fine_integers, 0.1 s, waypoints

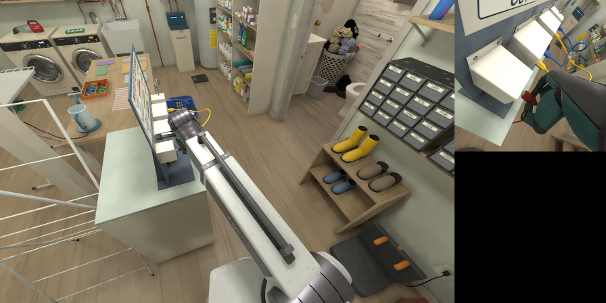R 555 361 1092, -19 -5 -98, 93 30 -20, 0, tips 18 35 104, 19 60 102, 7 32 70, -8 29 64, -17 31 56. Base. Head 0 49. Camera 32 172 1682, 66 0 -75, 0 -100 0
55470,36096,109238,-17737,-24257,2336,0,1848,3520,10449,1881,5997,10225,701,3201,6966,-772,2898,6395,-1691,3115,5641,0,0,0,1,8491

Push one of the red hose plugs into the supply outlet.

55399,36495,108910,-17715,-24277,2339,0,1948,5220,9349,2181,4497,9225,700,3203,6982,-803,2933,6278,-1608,3114,5726,-9,14,8,33,8314
